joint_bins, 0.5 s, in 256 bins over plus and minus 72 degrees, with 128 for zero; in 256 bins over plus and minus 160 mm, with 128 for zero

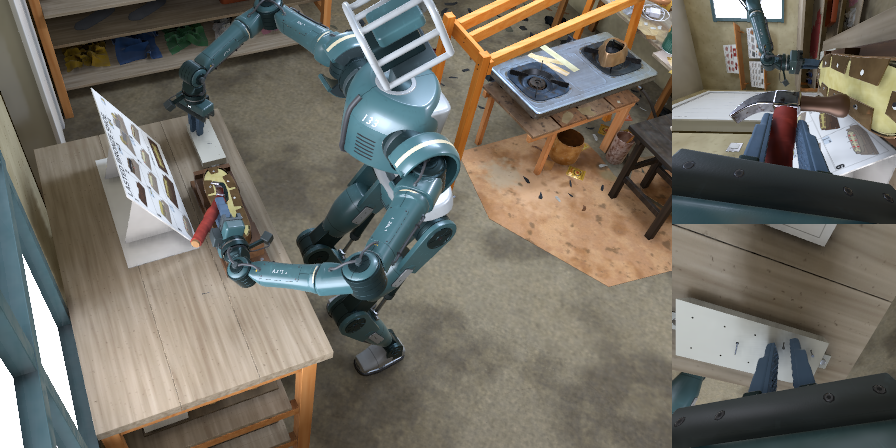R joints 94 71 -109 96 -91 72 -5, 448 -410 40, 4 0 -100, 50 -86 2, 16. L joints 81 41 -104 82 14 52 140, 506 31 178, -3 -100 1, 21 -2 -98, 29. Torso joints 353. Base. Camera 763 1140 1476, -30 -57 -77, -91 40 7

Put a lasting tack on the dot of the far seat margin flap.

128 128 128 128 128 128 128 38 133 133 135 133 140 133 129 0 128 128 128 128
